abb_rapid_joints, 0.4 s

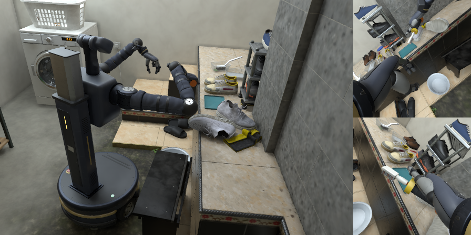R joints 85 73 -63 122 53 -93 65, 517 -375 831, 17 -11 -98, 89 -42 20, 0, tips 65 96 79, 22 51 88, 5 48 83, -12 45 78, -29 47 70. L joints 77 10 -42 80 84 -88 -11, 543 -54 855, -10 -18 -98, -26 95 -14, 34, tips 15 -22 124, 24 -71 126, 7 -71 125, -10 -40 66, -21 -39 60. Torso joints 398. Base. Camera -888 -1054 1564, 75 41 -53, 51 -86 6
T_ROB_R: MoveAbsJ [84.8,73.1,-63.3,122.1,53.4,-93.5,65.4], vmax, fine, tool0;
T_ROB_R: g_MoveTo 0.0;
T_ROB_R: Set_thumb [65.2,96.2,79.4];
T_ROB_R: Set_index [21.9,51.4,88.4];
T_ROB_R: Set_middle [5.1,47.7,83.4];
T_ROB_R: Set_ring [-11.6,44.8,77.8];
T_ROB_R: Set_little [-29.2,46.5,70.0];
T_ROB_L: MoveAbsJ [76.6,10.2,-42.2,79.9,84.2,-88.1,-10.9], vmax, fine, tool0;
T_ROB_L: g_MoveTo 34.3;
T_ROB_L: Set_thumb [15.0,-22.0,124.4];
T_ROB_L: Set_index [23.6,-71.2,125.6];
T_ROB_L: Set_middle [6.7,-71.4,125.5];
T_ROB_L: Set_ring [-10.0,-40.3,66.2];
T_ROB_L: Set_little [-21.1,-38.9,59.8];
Set_torso [397.8];
Set_base [0.0,0.0,0.0];

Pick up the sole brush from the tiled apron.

T_ROB_R: MoveAbsJ [84.8,73.0,-63.3,122.1,53.5,-93.5,65.3], vmax, fine, tool0;
T_ROB_R: Set_thumb [64.1,95.4,80.0];
T_ROB_R: Set_index [22.0,49.8,84.8];
T_ROB_R: Set_middle [5.1,46.7,78.4];
T_ROB_R: Set_ring [-11.7,45.0,74.3];
T_ROB_R: Set_little [-29.3,46.5,68.7];
T_ROB_L: MoveAbsJ [76.6,10.2,-42.2,79.8,84.2,-88.1,-11.0], vmax, fine, tool0;
T_ROB_L: Set_thumb [15.1,-22.7,124.5];
T_ROB_L: Set_index [23.5,-70.7,125.7];
T_ROB_L: Set_ring [-10.0,-40.4,65.7];
T_ROB_L: Set_little [-20.9,-39.3,59.6];
Set_base [14.7,0.2,1.8];
